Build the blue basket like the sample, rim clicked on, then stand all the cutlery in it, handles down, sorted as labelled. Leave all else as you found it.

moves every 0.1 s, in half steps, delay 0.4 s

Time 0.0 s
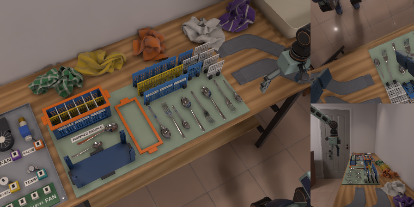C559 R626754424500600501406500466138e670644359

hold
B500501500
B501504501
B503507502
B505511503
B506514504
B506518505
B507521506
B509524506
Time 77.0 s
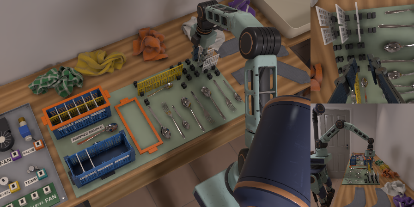C559 R562785483500600500558500419028e583678407

R516500509
R506500503
hold
R500500500500502500500
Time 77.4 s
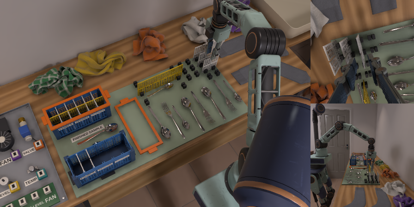C559 R574785490500600500549500413028e587681410

R500500500
hold
hold
R500512500
R500524500
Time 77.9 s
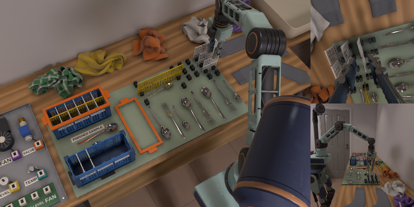C559 R574785490500600500548500412028e588682410

R500538500500498500500
R500544500
R500538500
R500524500
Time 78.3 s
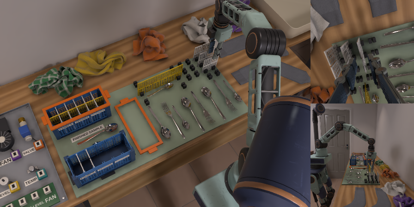C559 R574788490500600500548500412028e588683411

R500510500
hold
hold
hold
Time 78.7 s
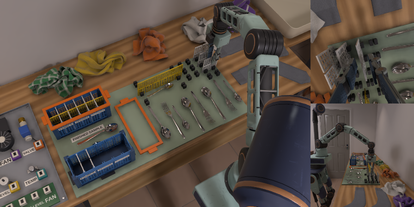C559 R574795490500600500549500413028e588686413

R501500501500500500472
hold
R500500500
hold
hold
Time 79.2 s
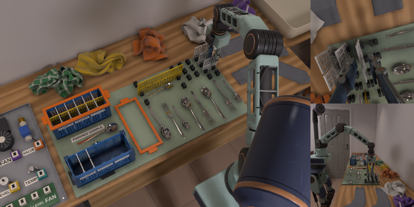C559 R575796490500600500549500413026e588686413

hold
hold
hold
R500492500
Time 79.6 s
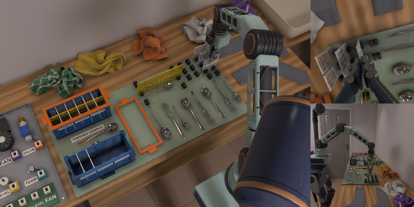C559 R575796490500600500549500413002e588686413

R500476500
R499454499
R497434497
R482432481500494500500
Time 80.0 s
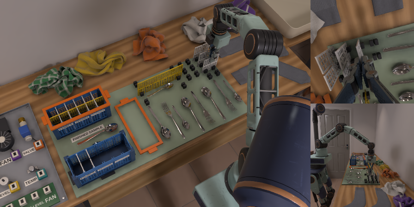C559 R574795490500600500549500413002e588686413

R455442454499484501500
R432460429499474501500
R417468415497470500500
R410472409496468502500
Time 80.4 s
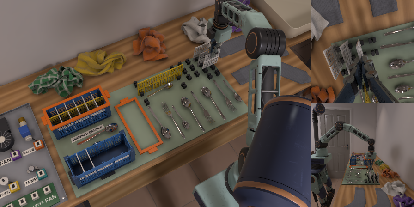C559 R573783489500600501550501414002e587679408

R410474409496468502500
R410476409496466502500
R410476406496466502500
R410478406496466502500
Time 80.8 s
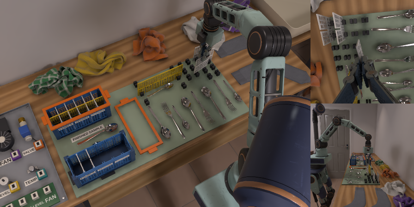C559 R556775471500600500567500426002e583666397

R409480407497466503500
R410482409499468501500
R412484410497468500500
R411484407497466500500
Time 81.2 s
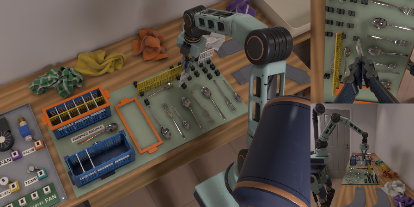C559 R536770451499600498584500446002e578658387

R410486406499464501500
R410488409500466503500
R409490407499466501500
R410492409500466500500
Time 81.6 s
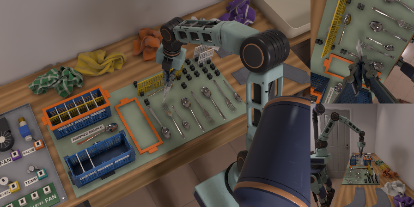C559 R516766431500600497595499469002e572654379

R410494409501464501500
R410494406501464501500
R410496406501464501500
R410498409501466501500
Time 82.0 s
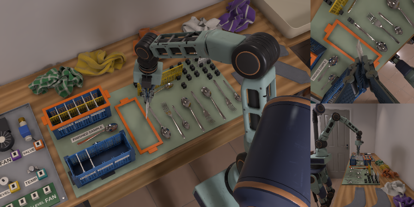C559 R496764410500600498600500495002e565654375

R410498409500464503500
R415498413500466503500
R422500419501470501500
R435506431501474501500
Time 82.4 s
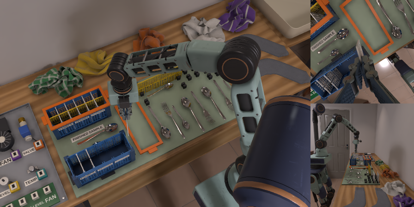C559 R476763390501600499598500522002e554656373

R455516451501482501500
R475522474500490503500
R490522491
R499516499
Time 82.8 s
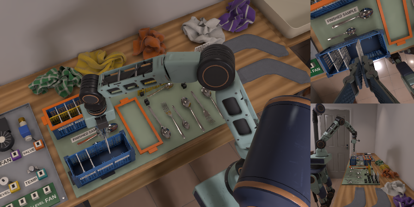C559 R459763372500600501590499544002e541662372

hold
hold
hold
R499506501
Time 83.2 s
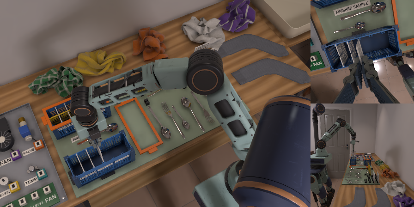C559 R456767369499600501588500548002e538665372

R497512500
R497514500
R500512500
R500510500
R500510500
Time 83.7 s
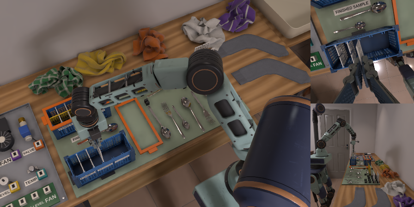C559 R456768369499600501588500548002e537665372

hold
hold
hold
R500512500
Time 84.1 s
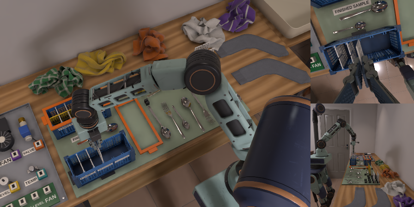C559 R455771369499600501588501548002e536666372

R500528500
R500546500
R500558500
R500566500500500500500
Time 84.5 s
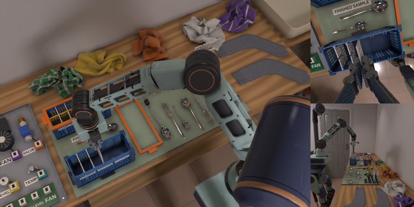C559 R455772369499600501588501548002e536667373

R500562500
R503552500
R501540501
R500528500
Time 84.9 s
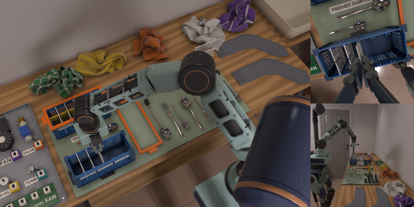C559 R455782369499600501588500548002e532671375

R500518500
R500508500
hold
hold
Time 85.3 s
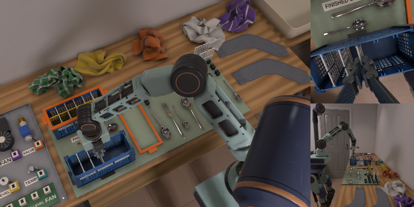C559 R455793369499600500588500548002e528675376

R500500500500500500522
hold
hold
hold
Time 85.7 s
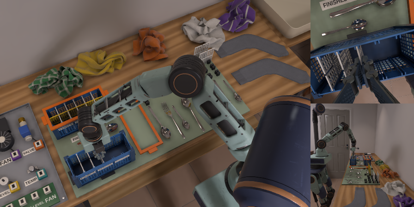C559 R455795369499600501588500548002e528676376

hold
hold
R500492500
R500476500
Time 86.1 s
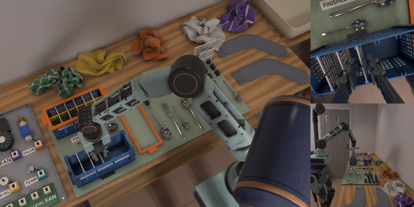C559 R455795369499600501588500548028e528676376

R500456503
R503436508500502500500
R514442532499510499500
R531468571499522499500
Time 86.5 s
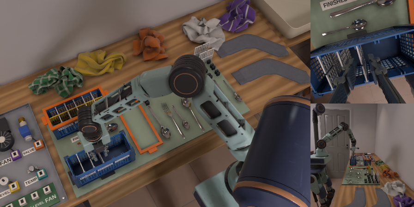C559 R455793369499600501588500548028e529675376

R544492601497532497500
R553504615497536497500
R556506617499538499500
R559506617500538497500
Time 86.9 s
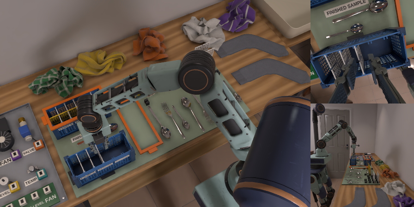C559 R459782376499600500591500541028e536669377

R561506614500536497500
R567506614499536499500
R573504611499534499500
R572504608500534500500
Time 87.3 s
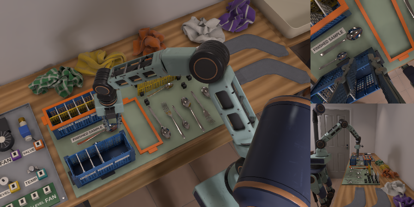C559 R471782401501600499599500514028e544669385

R575504605501534499500
R579506603500534497500
R580504599500534500500
R585504597500532500500
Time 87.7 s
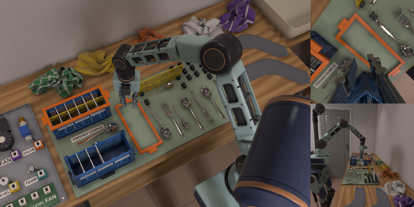C559 R486783426500600497599499488028e553670392

R590502597501532499500
R587502592501532499500
R593502591503532500500
R597502587503530500500
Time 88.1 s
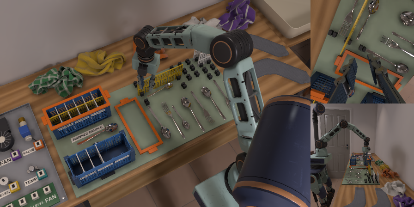C559 R505784448500600496593498463028e561673399

R598502582501530499500
R598502582501532499500
R602502581504532498500
R603500574504530498500
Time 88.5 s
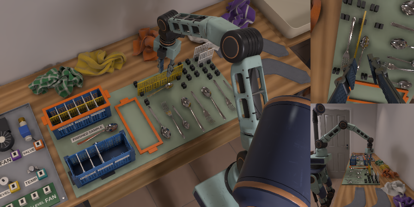C559 R525785468500600497581499442028e570677405

R603500568504528498500
R596502564503526500500
R578500554503520500500
R563500543501516499500
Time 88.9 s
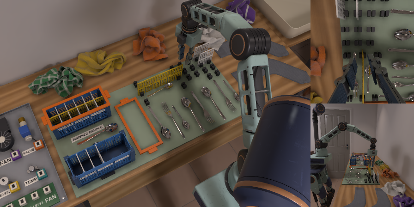C559 R547785485500600498565499424028e578683410

R544500529501512499500
R529502518501508499500
R516500509501504499500
R504500504501502499500
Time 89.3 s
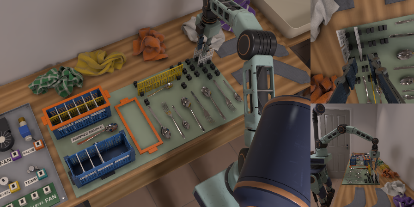C559 R565785496500600499552500415028e584690415

hold
hold
R500500500
hold
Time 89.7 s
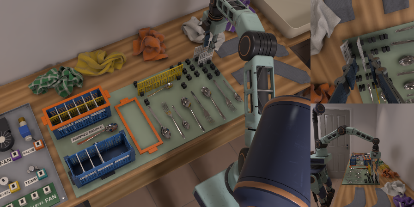C559 R570785499500600500548500413028e586692416

hold
R500512500
R500524500
R500538500
R500544500501500501500
R500536500
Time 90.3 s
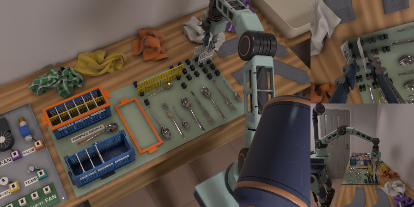C559 R570785499500600500549500413028e585692416

R501524501
R500510500
hold
hold
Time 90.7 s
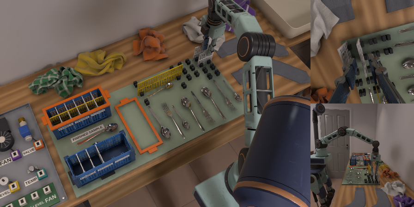C559 R570794499500600500549500413028e586695418

hold
R500500500500500500472
hold
hold
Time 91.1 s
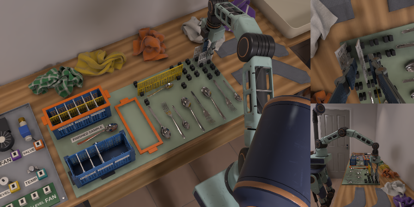C559 R570796499500600501549501413028e586696418

hold
hold
hold
hold
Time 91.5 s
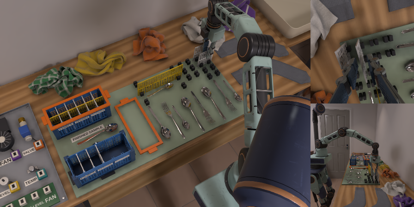C559 R570796499500600501549501413013e586696418

hold
R500496500
R500482500
R500464500
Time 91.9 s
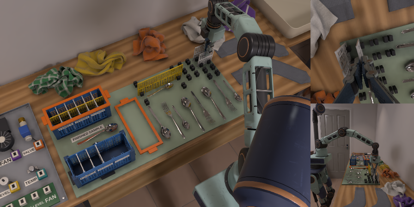C559 R570796499500600501549501413002e586696418

R497440497
R488428489500496500500
R460436464499488501500
R430454437499478501500
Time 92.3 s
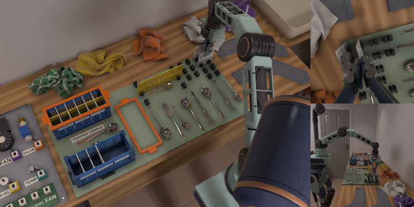C559 R570793499500600501549501413002e586694417

R411466420497472500500
R405470412496470502500
R401472406496468504500
R404474406497468503500
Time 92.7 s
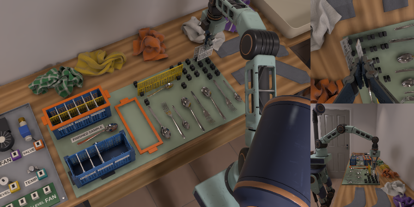C559 R564780494499600501554501416002e584682410

R406476405497468503500
R407478406496468502500
R407478403496466502500
R407480400497466503500
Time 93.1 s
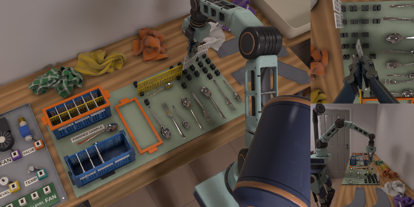C559 R543773474498600499572501431002e578669400

R409482397499466501500
R412482397499464501500
R415484397499464501500
R418486397499464501500
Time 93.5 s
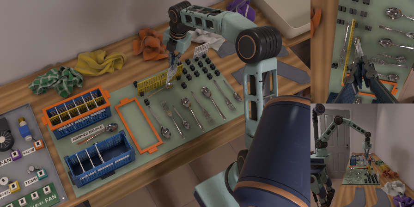C559 R522768454497600498587501451002e573662391

R418488394500462500500
R418490391500462500500
R420492388501462501500
R423494388501460501500
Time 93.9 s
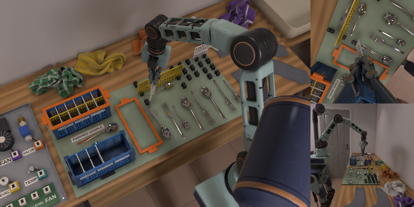C559 R503765431497600497597502476002e567658384

R427498386501458501500
R429500388503456500500
R433500392503458500500
R442502403503462500500
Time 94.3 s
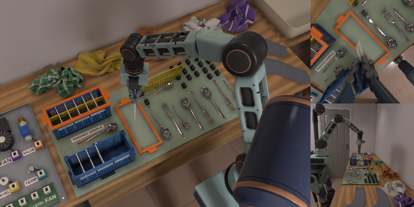C559 R485763407498600498600502505002e559657378

R456510426501470501500
R470520449501480501500
R484524473499490501500
R495522493
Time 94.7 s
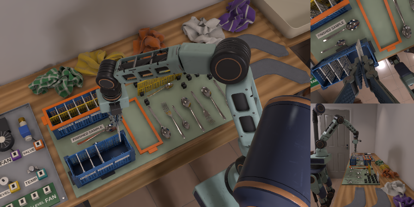C559 R470763383500600500593500536002e549659374

R501512501
hold
hold
hold
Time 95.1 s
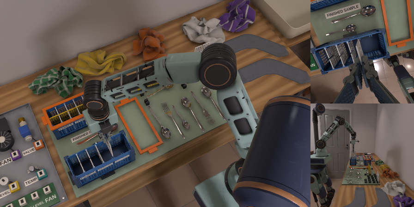C559 R464767373499600500588500548002e545661374

hold
R499506501501500499500
R497512503
R499514501
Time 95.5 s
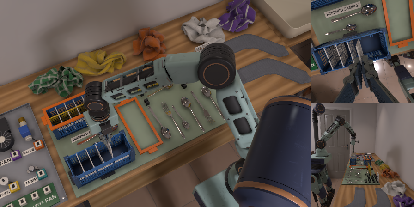C559 R464768373499600500588501548002e545661374

R500512500
R500510500
R500508500
R500504500
hold
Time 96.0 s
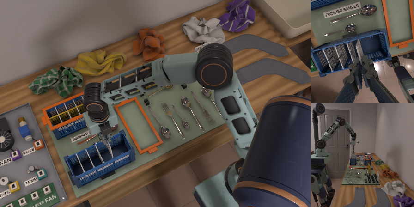C559 R464770374500600501588500548002e543662374

hold
R500512500
R500528500
R500546500
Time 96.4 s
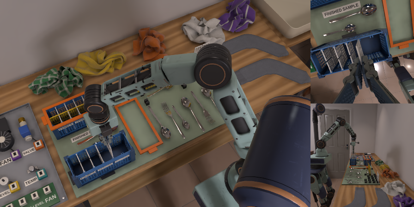C559 R464771374500600501588500548002e543663374

R500560500
R500566500
R501562499
R501552499
